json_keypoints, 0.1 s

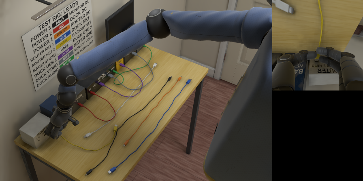R 889 86 44, 28 11 -95, -5 99 10, 1, tips 0 -14 158, 15 5 158, -15 14 163. Base. Camera -13 810 1370, 39 -61 -69, -84 -55 0
{"arm": {"points": [855.2, 72.7, 158.2, 889.2, 75.2, 42.7, 888.2, 96.0, 44.7], "thumb": [0.0, -13.6, 158.2], "index": [15.2, 5.1, 157.8], "middle": [-15.2, 14.4, 162.9]}, "base": [0.0, 0.0, 0.000]}

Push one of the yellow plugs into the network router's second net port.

{"arm": {"points": [862.9, 71.8, 156.5, 897.1, 75.6, 41.1, 896.1, 95.5, 43.2], "thumb": [0.0, -8.2, 155.6], "index": [15.2, 5.4, 157.6], "middle": [-15.2, 3.8, 156.9]}}
